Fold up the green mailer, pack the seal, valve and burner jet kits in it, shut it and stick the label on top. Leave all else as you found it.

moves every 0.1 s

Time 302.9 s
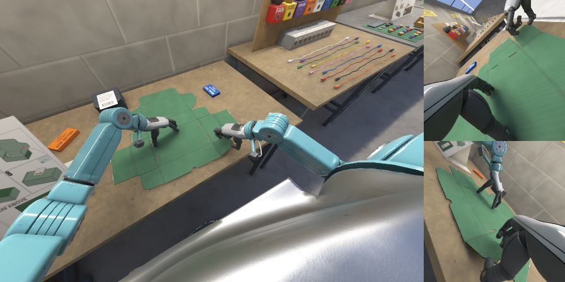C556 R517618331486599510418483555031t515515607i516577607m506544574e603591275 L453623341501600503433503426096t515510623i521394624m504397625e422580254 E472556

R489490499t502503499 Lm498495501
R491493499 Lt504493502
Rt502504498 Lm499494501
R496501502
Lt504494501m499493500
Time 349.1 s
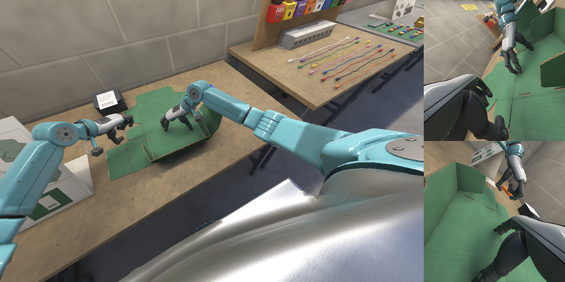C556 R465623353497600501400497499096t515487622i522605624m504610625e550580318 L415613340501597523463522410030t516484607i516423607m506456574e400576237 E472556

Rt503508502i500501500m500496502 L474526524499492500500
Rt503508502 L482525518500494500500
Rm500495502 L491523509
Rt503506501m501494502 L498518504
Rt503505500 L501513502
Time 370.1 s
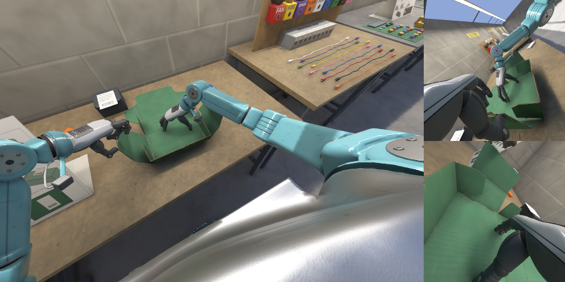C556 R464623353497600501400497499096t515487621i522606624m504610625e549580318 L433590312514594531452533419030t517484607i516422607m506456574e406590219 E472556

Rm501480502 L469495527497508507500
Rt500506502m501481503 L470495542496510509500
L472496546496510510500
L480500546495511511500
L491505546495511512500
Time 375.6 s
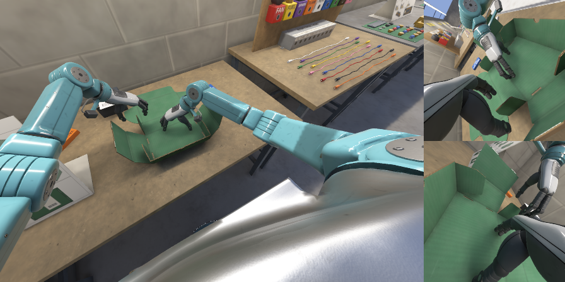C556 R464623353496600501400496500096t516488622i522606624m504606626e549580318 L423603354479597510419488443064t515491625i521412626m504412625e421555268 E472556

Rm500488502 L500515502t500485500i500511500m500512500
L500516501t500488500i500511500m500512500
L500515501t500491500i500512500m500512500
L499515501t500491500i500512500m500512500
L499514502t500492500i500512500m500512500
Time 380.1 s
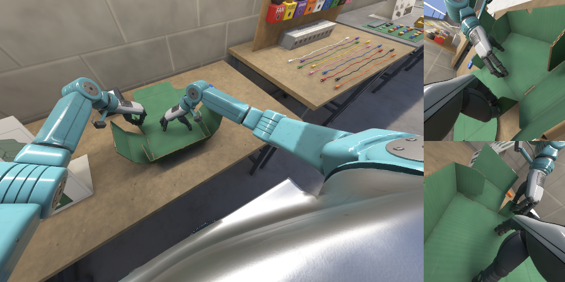C556 R464623353497600501400497499096t516488622i522606624m504606625e549580318 L424612352479597511419488443000t514460624i519448626m503446625e422560266 E472556

L506496489
Rm500489503 L507498487500500500500
Rm499489503 L508500486503500502500
L509501484507500504500t503480492i501516493
L509503485508500505500
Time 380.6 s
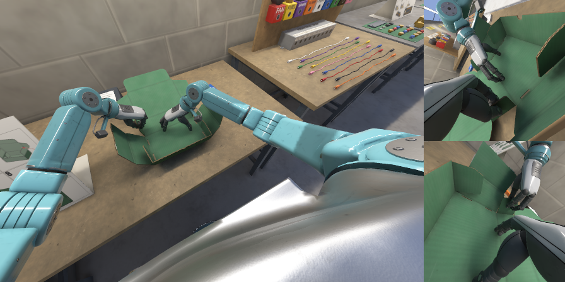C556 R464623352497600501400497498096t515488622i522606624m506605625e549580318 L427610345474595519419489442000t513461624i524449626m503447624e415571257 E472556

Rm497490502 L508506488508500505500
Rm496491502 L507508490508501504500i494512495m501504499
L507509489507501504500
L507511487t506478491i493512494
L507513486500500501500
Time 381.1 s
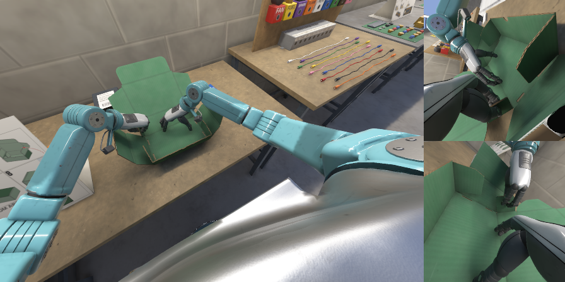C556 R464623352497600501400497498096t515488622i522606624m505605625e549580318 L430611341467589532420492441000t511461624i521449625m504447625e411580246 E472556

Rm496492502 L507516486
Rt502505500 L507518487t510479491i500514494
L505520490
Rt502504501m496492503 L504520492
L501520495
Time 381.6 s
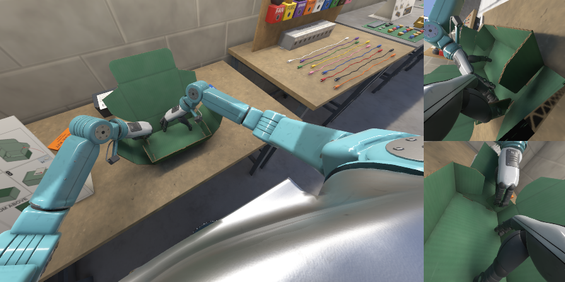C556 R464623352496600501400496498096t514488621i522606624m505605626e549580318 L433615335467589532420492441000t513460624i520448625m504447624e411584241 E472556

L500519497
Rt503504501 L498516499
Rm495494502
hold
Rt504503501m495494501
hold
Rm495495501
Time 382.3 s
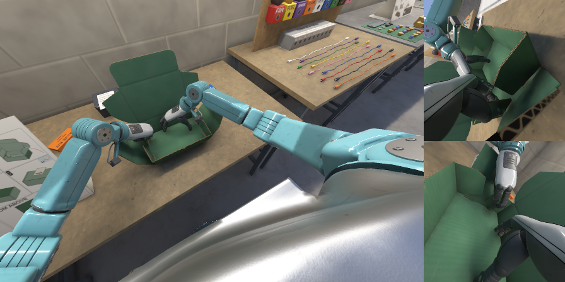C556 R464623352496600502400497497096t514489622i522606624m504605626e549580318 L433616335467589532420492441000t514461624i520449625m504447624e411585241 E472556

hold
Rt505503501
Rm495496501
Lt508479492m500503499
hold
Rm495496501
hold
hold
Rm495497501
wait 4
Rm494497500
Lt509478491
Rm494498500
hold
Rm495498501
Rt505502500
Rt504504502i499497501m495496501
R503511503t502514503i499490501m499492500
R504497503t501520503i500485501m500487500
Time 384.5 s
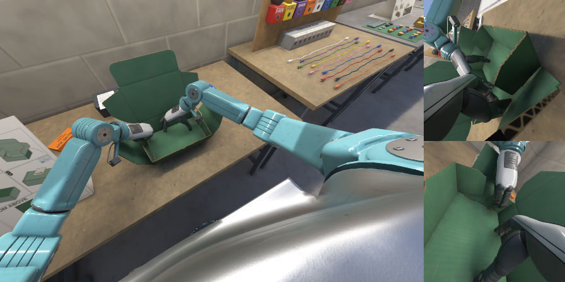C556 R464623352498600501400498497096t514491623i521602625m504606625e549580318 L433616335467589532420492441000t514461624i520449625m504447624e411585240 E472556

R503477502498504498500t502517501i500487500
R501455499499504500500t501511500i500489500m500488500 L497510501
R503452490500508501500t500501500i500495500m500490500
R507464480500514502500t500501500i500496500m500495500
R509478473500518503500t500498500i500499500m500499500
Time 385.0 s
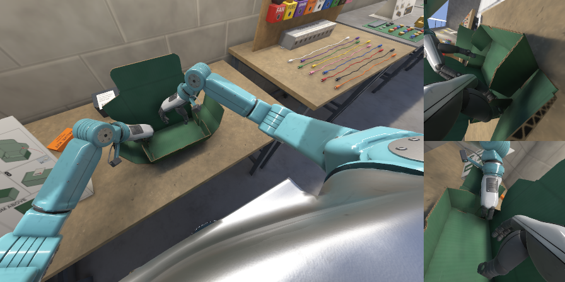C556 R467605348498600501400498510064t515508625i521586625m504587625e555577320 L433618334468589531420492441000t516461624i520448625m504447624e412585239 E472556

R510486470500519504500t500507500i500494500m500499500
R509490470500520504500t500501500i500499500m500497500
R509492470500520503500t500506500i500496500
R512496466501517503500t500498500i500502500 L498507499501500501500
R517502461500513502500 L499508499504500503500
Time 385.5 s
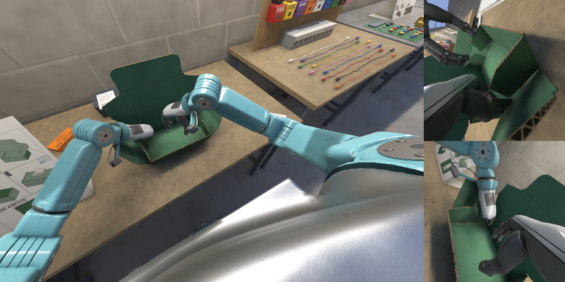C556 R472599331492600505410491542056t516512625i521582625m504584625e563585313 L434618334467589533420492441000t516461624i520448625m504447624e412585239 E472556

R515513468500509501500 L499509498506500505500
R508525483 L499509498507500505500t506479491m500502499
R499525500 L499509499507500504500
R492513512 L499509499505500504500
R490504517 L499508499504500503500
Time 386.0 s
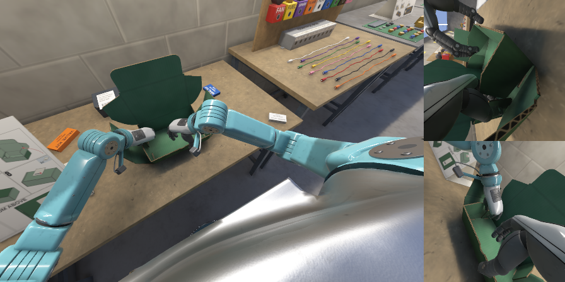C556 R475607324491599506414490549060t515509625i521584625m504584625e567590307 L434618334461581543420494440000t516460624i520448625m504446625e412589234 E472556

R491501516 L499509499504500503500
R493500512t499503500 L500509498505500504500
R494500509t499505500 L501510498506500504500
R496500506 L501511498505499504500t504479492i499516493
Rt500507500 Lt501480492i500515493m500505498
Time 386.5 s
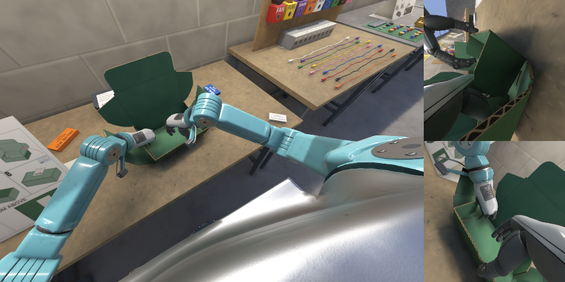C556 R472607330492600505414490549064t514505624i521584625m504584625e564589309 L433618334458576549420495440000t517460624i520447626m504448624e412590231 E472556

R499500501
L499508500500500501500
Rt501502500
Lm501502499
hold
Rt501500500
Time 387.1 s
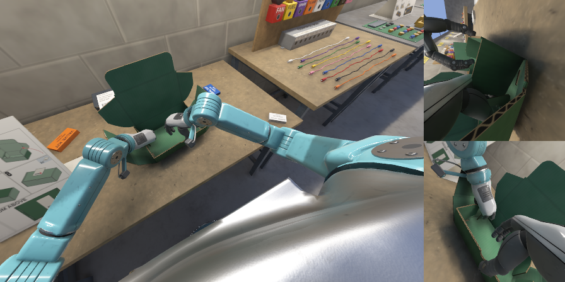C556 R472607330491599505414490549058t515511624i521584625m504584625e564589309 L433618334456573552421495439000t517461624i525448626m505449624e412591230 E472556

R499501501
R499502501t500499500
Rt500498500
hold
Lt502478491i495515493
hold
R500500500499501501500
R500500497498504502500
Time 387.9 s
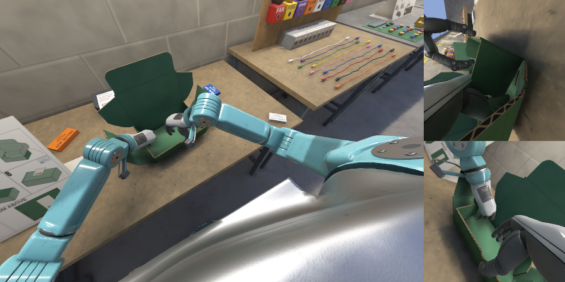C556 R472607330490599505414489550060t515510624i521584625m504584625e564589309 L433618334456573551421495439000t517461624i522448626m505449624e412591230 E472556

R499501494498508503500
R495501492496513504500
R493502493495516505500
R491501494495517506500e488510487
R491502494495517506500e487510486 Lt504478491m500502499
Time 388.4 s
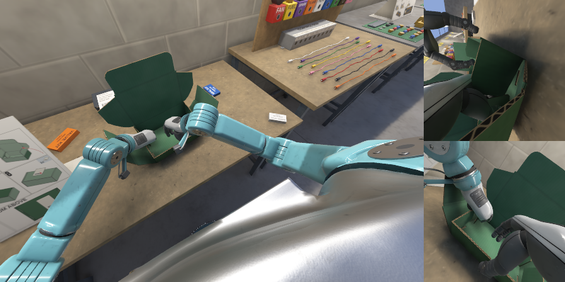C556 R468608326482598501431487571060t515510624i521584625m504584625e561594303 L433618334456573551421495439000t517460624i522447626m505449624e412591230 E472556

R491501493495518506500e485511485
R491502493494518506500e484511483
R491501494495516505500
R493501495496514505500
R494501495497511504500e491504491
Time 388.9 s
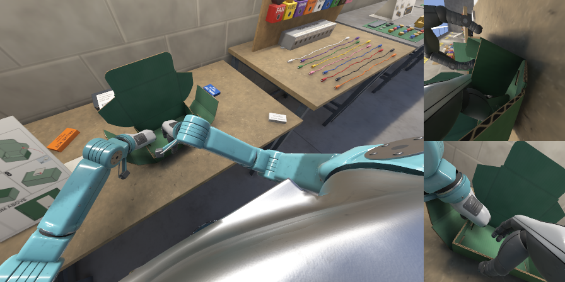C556 R464608323472596499456488589060t515510624i521584625m504584625e553599295 L433618334456573551421495439000t517460624i522447626m505449624e412591230 E472556

R495501497497508503500e494500498
R495501502498505501500e496497505
R495501505e498495508
R495500507e497495508
R494498509 Lt505478491i497516493
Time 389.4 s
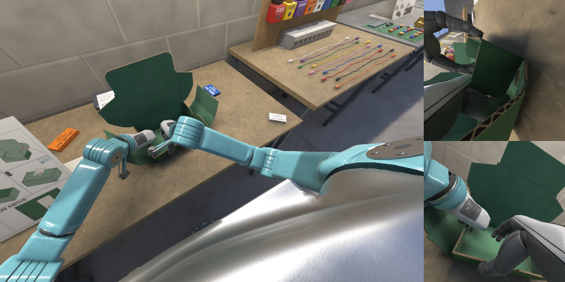C556 R461608324471596498461490592060t515509624i521584625m504584625e551598297 L433618334456573551421495439000t517460624i522447626m505449624e412591230 E472556

R492498510
R491499511
R493500509t500501500e496495507 Lt507479491i503514495
R495500507e499495509
hold
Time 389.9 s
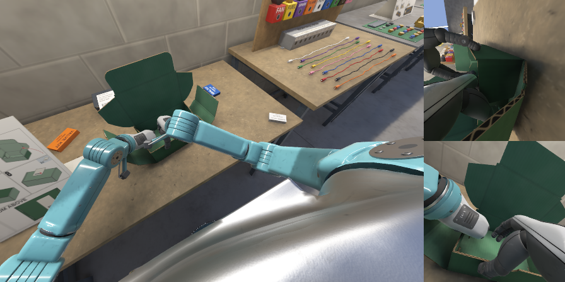C556 R458607328471596498461490592061t515508624i521584625m504584625e548595300 L433618334456574551421495439000t517459624i521446626m505448624e413591230 E472556

R499501502 Li499517493
Rt500502500
hold
Rt499503500 Li503514494
L499508499501500502500
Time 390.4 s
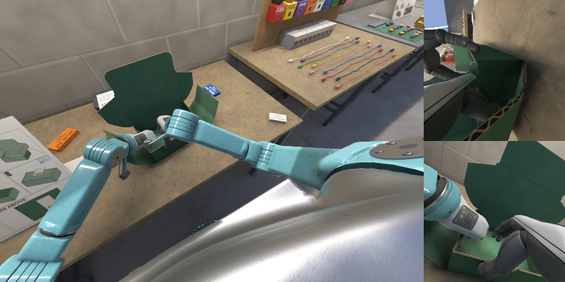C556 R458607328471596498461490592061t515508624i521584625m504584625e548595300 L433619334456574551421495439000t516459624i517447626m505448624e412591230 E472556

L500508499505500505500
Rt500503500 L500509498508500507500
L500509498509500508500
Rt500503500 L500508498509500509500
L501508498509500509500
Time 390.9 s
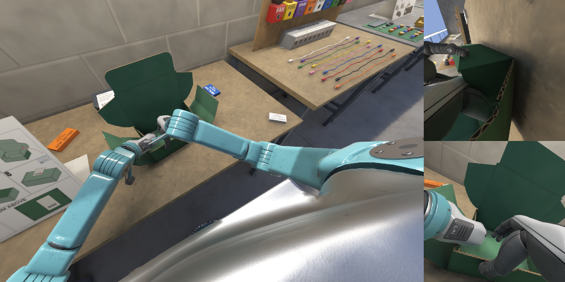C556 R458607328471596498461490592060t515509624i521584625m504584625e548595300 L434618334447558562421495438000t517459624i518446626m505448625e415595224 E472556

L501507499507500507500
hold
L501510498502500503500t500481492i501516493m500505497
hold
hold
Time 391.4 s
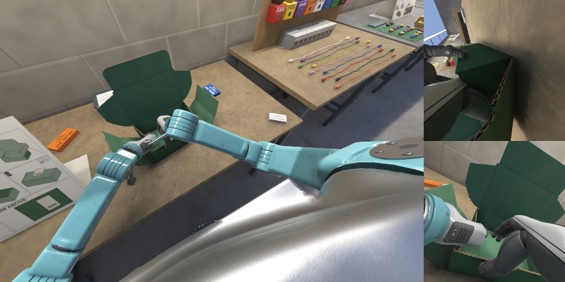C556 R458607328471596498461490592060t515509624i521584625m504584625e548595300 L434618334446555563422494438000t516459624i516447625m504448624e416596223 E472556

L500509497
hold
Rt501502500 L500508498
R500497500 L500506498502500502500
R501485499 L500505498
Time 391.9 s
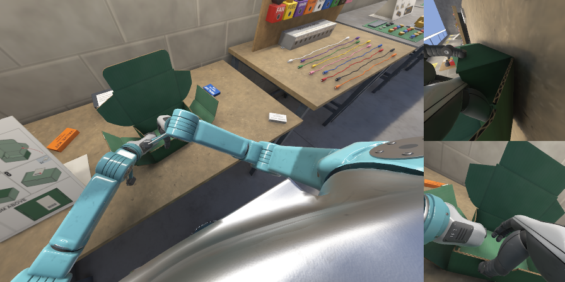C556 R458606328471596498461490592060t515510624i521584625m504584625e548595300 L433618334446556563422494438000t516459624i516447625m504448624e416596223 E472556

R504473501501498500500 L500504499502500502500
R512470509503491499500
R520475518504485498500t500499500 L501504499
R523483524504482498500
R523488526504481498500
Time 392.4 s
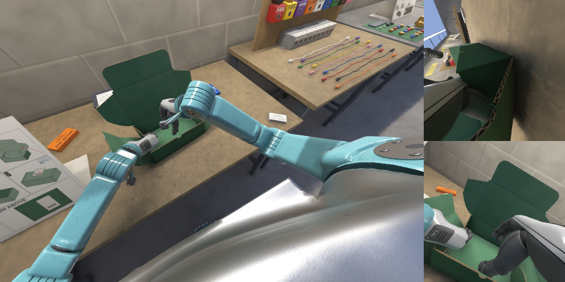C556 R466594335474596498442486580059t515510624i521584625m504584625e554589308 L433618334446555563422494438000t516459624i516447625m504448624e416596223 E472556

R523491527504481498500 L500504499501500501500
R524492527505481498500
R524492526505481499500
R523492526504481499500
R523492526504482498500
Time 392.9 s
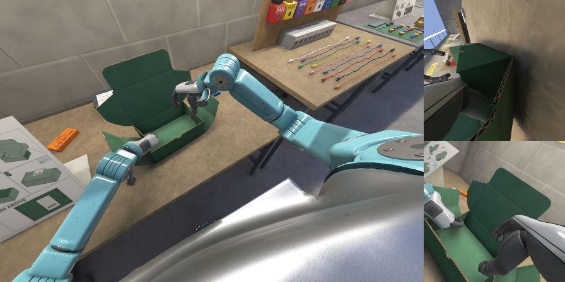C556 R479589349477597497418483554059t515510624i521584625m504584625e570580316 L433618334446555563422494438000t516459624i516447625m504448624e416596223 E472556

R523492526505482498500
R523492526505481498500
R523492526505481498500
R523491526505481498500
R523492526505481498500
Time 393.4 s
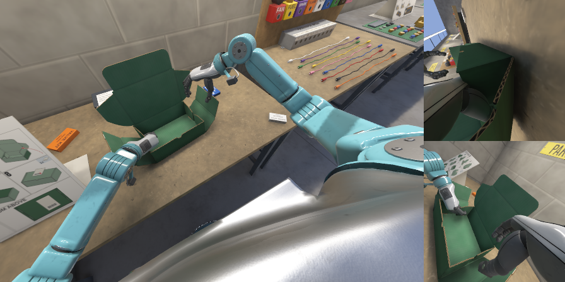C556 R491585363481598499404482522059t515510624i521584625m504584625e576571321 L433618334446555563422494438000t516459624i516447625m504448624e416596223 E472556

R523492526505481498500
R524492526505481498500
R524492527505481498500
R525495528505482498500
R529504530503487500500
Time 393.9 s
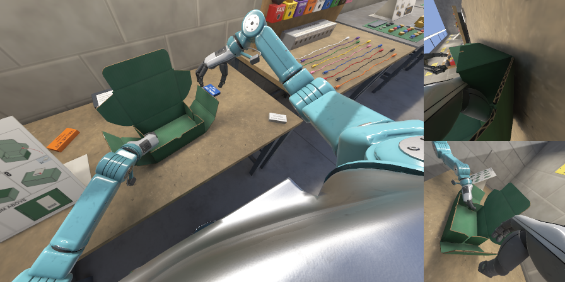C556 R504581377484599502402484488059t515510624i521584625m504584625e573561327 L433618334446555563422494438000t516459624i517447625m504448624e416596223 E472556

R533516531500494503500
R531530528497504507500
R524542520496511510500
R512551507497512513500
R499553496499509514500
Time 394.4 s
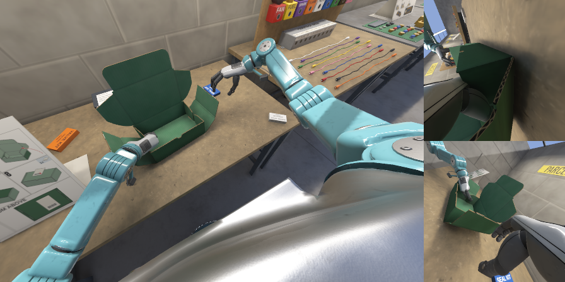C556 R515600387467594499406466499059t515510624i521584625m504584625e574565325 L433618334446555563422494438000t516459624i517447625m504448624e416596223 E472556

R487546488500505512500
R480533484501502509500
R478508483501498503500
R480488485500495497500e502499500
R481479488501493494500e500490506
